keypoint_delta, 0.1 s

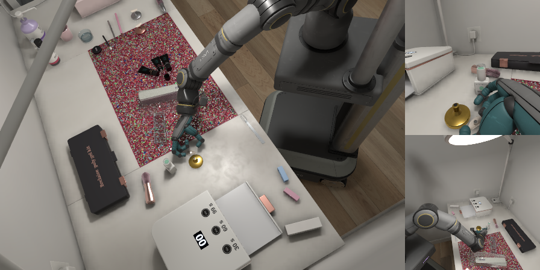R -145 834 356, 41 64 -65, -84 0 -54, 24, tips 13 14 91, 13 65 91, 5 37 63. Camera 1602, -12 89 44, 99 14 0

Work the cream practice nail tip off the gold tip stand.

R500516499504500503496500498t500500500i500499500m500500500
